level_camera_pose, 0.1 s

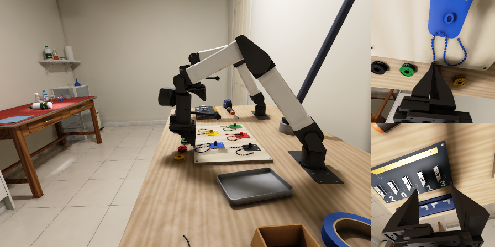R 110 211 1154, 6 100 -6, -12 -5 -99, 75. L 15 302 684, -8 100 1, -6 0 -100, 2. Camera 1127, -2 30 95, 100 5 0
R527553539506600494488495401075 L504576421492600501494500400002

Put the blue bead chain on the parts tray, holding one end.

L504574421493600500494500400000
